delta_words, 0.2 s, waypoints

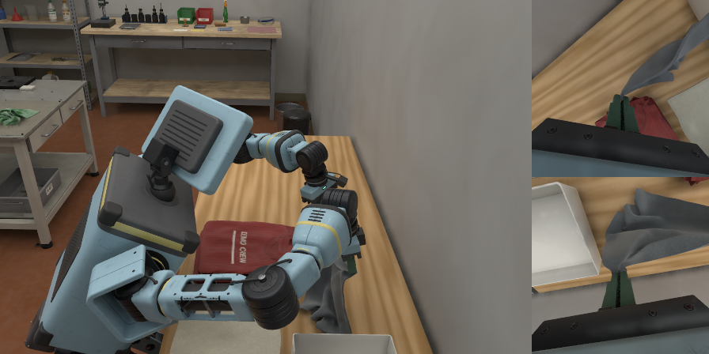R 244 790 920, 25 97 1, -5 0 100, 3. L 199 786 1159, 26 97 1, -71 20 -68, 2. Base. Camera 1041, 1 49 87, 100 -2 0

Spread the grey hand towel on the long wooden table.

R up 24 open 2 L up 24 near 1 tipright 1 close 2
